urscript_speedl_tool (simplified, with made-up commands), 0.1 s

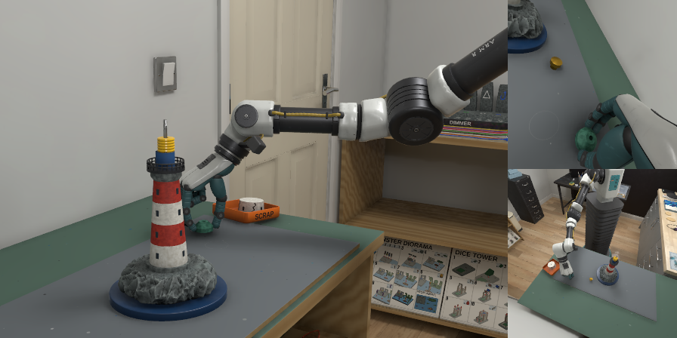R -99 386 1204, 0 100 0, -96 1 -29, 32, tips 15 20 125, 23 67 126, 6 66 126, -10 41 57, -22 41 52. Base. Camera 1268, 0 22 97, 100 -1 0

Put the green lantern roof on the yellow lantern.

speedl(in_tool([0.000, 0.002, -0.007, 0.00, 0.00, 0.00]), a=5)
rq_move(210)
set_thumb([0.000, 0.000, 0.000])
set_index([0.000, 0.000, 0.000])
set_middle([0.000, 0.000, 0.000])
set_ring([0.000, 0.000, 0.000])
set_little([0.000, 0.000, 0.000])
set_base([0.000, 0.000, 0.00])
